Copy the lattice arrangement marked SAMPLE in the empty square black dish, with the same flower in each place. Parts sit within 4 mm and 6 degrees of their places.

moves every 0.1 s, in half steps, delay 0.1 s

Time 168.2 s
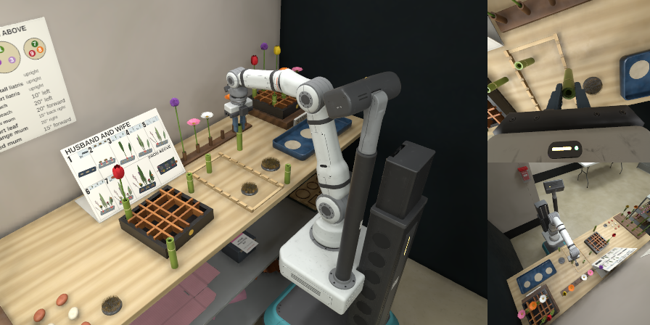C535 R484709602501600501578499562024e552641538

R399458427497478501500
R398468425497476501500
R394482421500474500500
R398490418500472500500
R398496416499468502500
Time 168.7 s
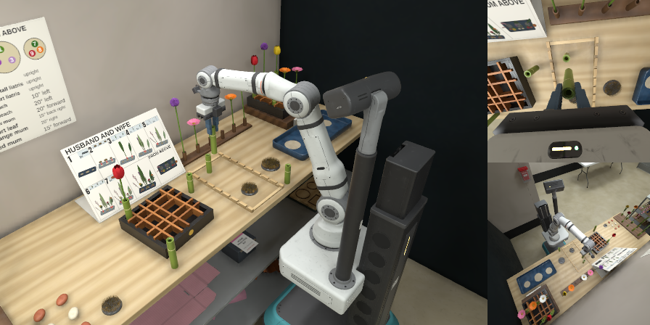C535 R458703582501600500562499578024e540645535

R399500415499466502500
R400502413499466502500
R400504413500468500500
R402506413498468499500
R403510414497466501500
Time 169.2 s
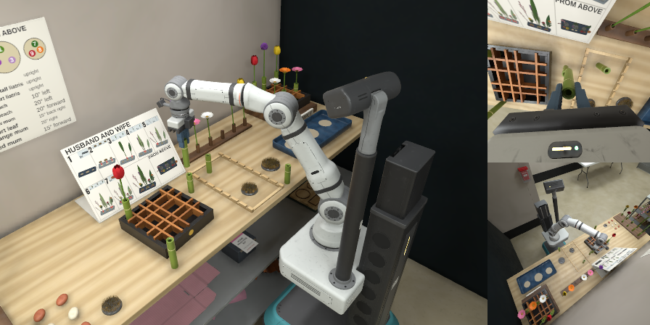C535 R432704559501600500536500593024e522653532

R416526425499470502500
R434544440499476502500
R461550467
R483544488500496500500
R499524497
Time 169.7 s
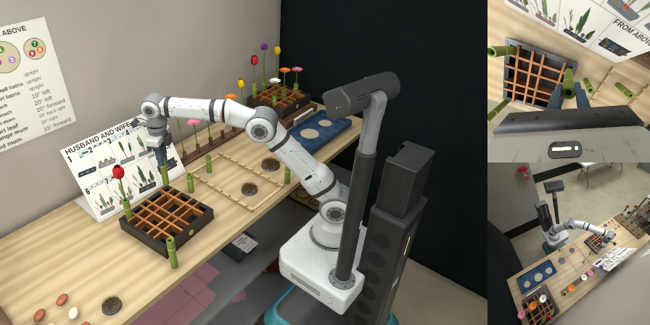C535 R420714549500600500523500597024e511661528

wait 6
R500500500
hold
hold
R500508500
R501518498
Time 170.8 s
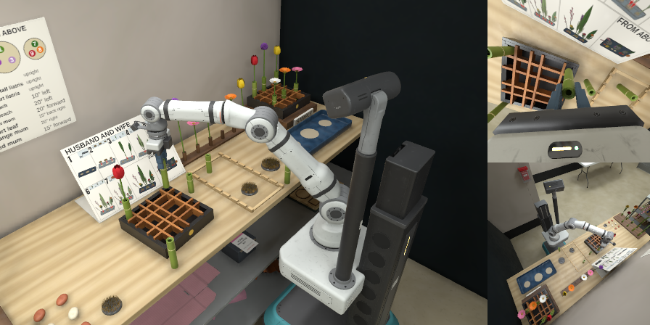C535 R420715549500600500523500597024e511661528

R499520497
R501516498
R500516500
R500520500
R500518500
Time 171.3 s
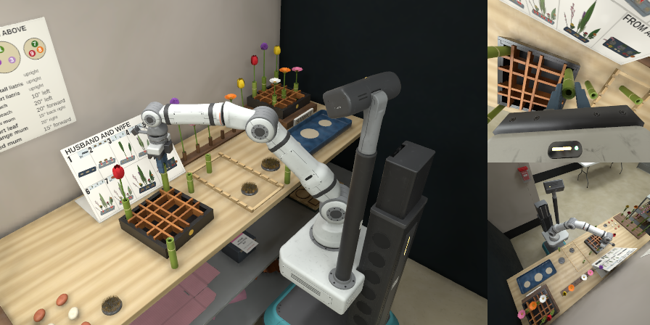C535 R420721549500600500523500597024e511661528

R500514500
hold
hold
hold
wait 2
R502518501
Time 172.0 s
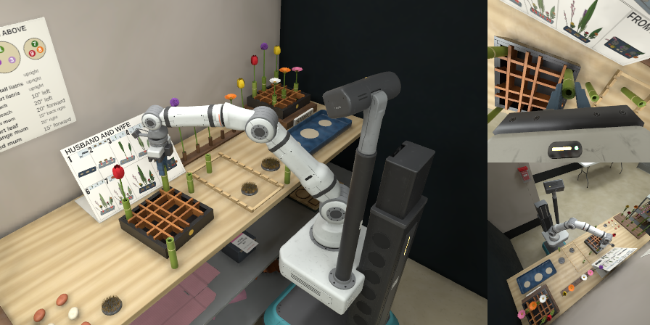C535 R420723549500600500523500597024e511661528

R502536501
R502542501
R500530500
R500518500
R500510500500500500513
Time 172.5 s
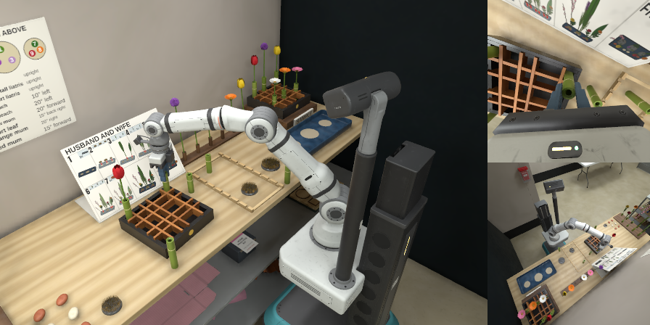C535 R421730549500600500523500597024e511661528

hold
hold
hold
hold
hold
R500474500
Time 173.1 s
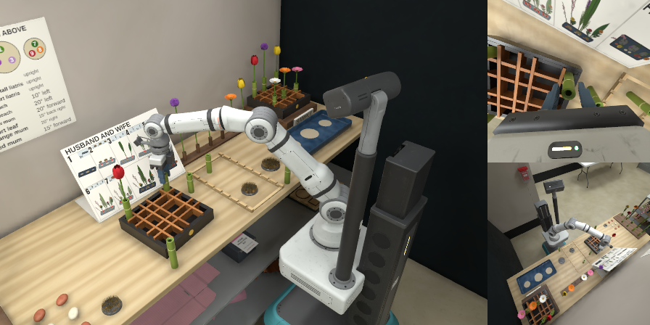C535 R421731549501600500523500597037e511661528

R501446498499498502508
R503426491
R506428477501496503500
R511448440502490507500
R518472404502482511500
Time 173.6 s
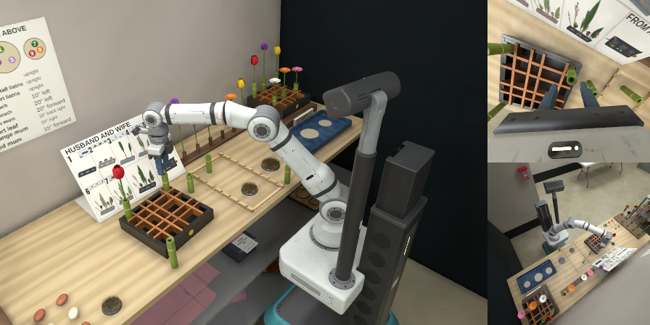C535 R422716541496600500518500598045e515658525

R523490378502478513500
R523498372501476515500
R524500370501476515500
R525500371501476515500
R524500370498476516500
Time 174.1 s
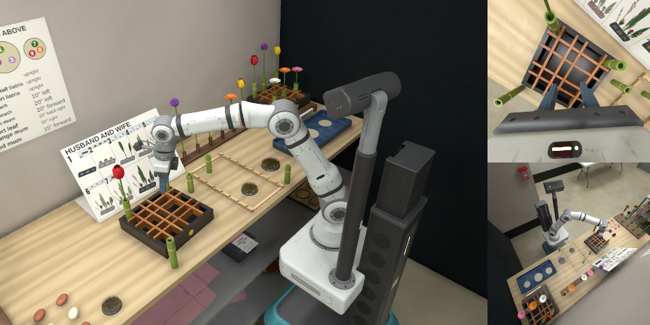C535 R428715508483599500497499600045e529647513

R524500370498476516500
R524500370496478516500
R525500371496478516500
R525500373496476516500
R522504380495478513500
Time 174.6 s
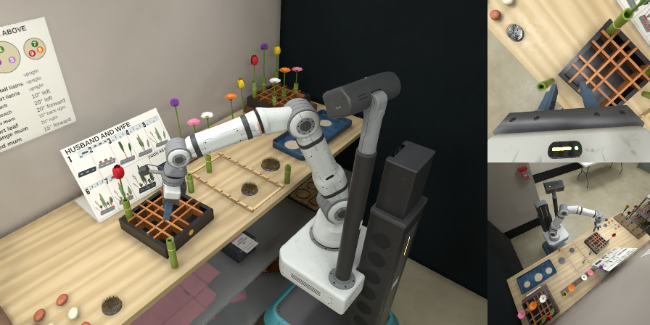C535 R434715478471595494478499598045e540643504

R515520416497484509500
R507534456
R504526484
R500512494498498499500
hold
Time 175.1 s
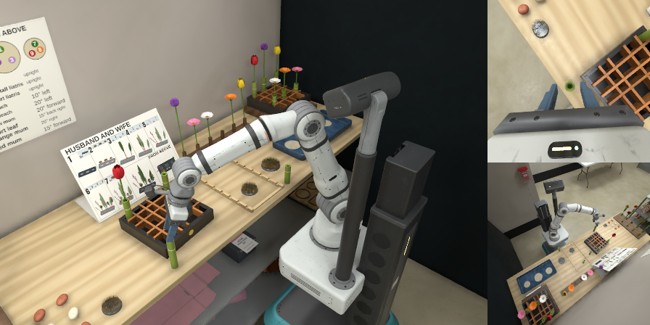C535 R436720466467594490471500596045e541643501

hold
hold
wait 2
R499516504
R498534506
R499546504
